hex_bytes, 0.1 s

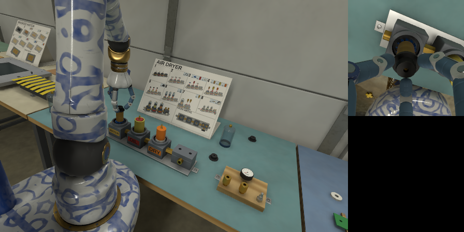R -172 368 693, 0 100 0, 80 0 -60, 34, tips 0 -25 147, 22 13 147, -22 13 147. Base. Camera 510, 6 48 87, 99 -13 0

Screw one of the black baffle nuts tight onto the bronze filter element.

8008078038047F956CC32800800800800800800800800800800800800
